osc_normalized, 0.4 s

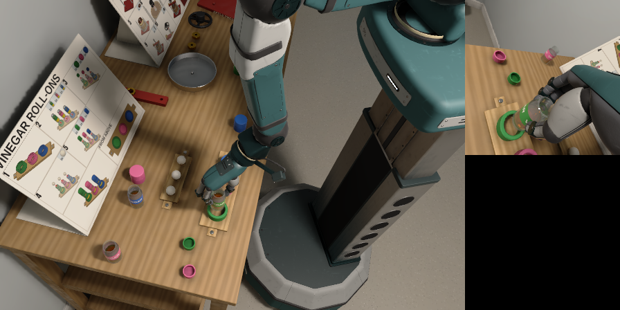R 445 80 106, 0 -1 -100, 98 17 0, 29, tips 15 25 124, 24 69 125, 7 68 125. Base. Camera 577 514 987, -18 -52 -84, -97 22 8

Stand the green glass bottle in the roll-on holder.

[-0.011, 0.002, -0.071, 0.000, 0.000, 0.000, 0.70, 0.000, 0.000, 0.000, 0.000, 0.000, 0.000, 0.000, 0.000, 0.000, 0.000, 0.000, 0.000]
